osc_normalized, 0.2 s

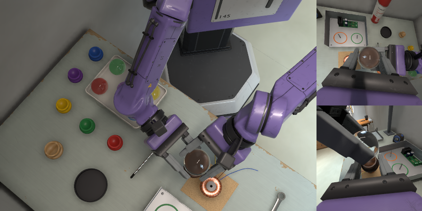R 553 -234 143, 76 57 -30, 60 -80 1, 51. L 556 -233 193, 24 -60 -77, -84 -52 14, 59. Camera 657 -332 971, -30 4 -95, 14 99 0

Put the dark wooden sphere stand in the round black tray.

[0.000, 0.000, 0.000, 0.000, 0.000, 0.000, 0.13, 0.014, 0.003, -0.038, 0.000, 0.000, 0.000, -0.05]
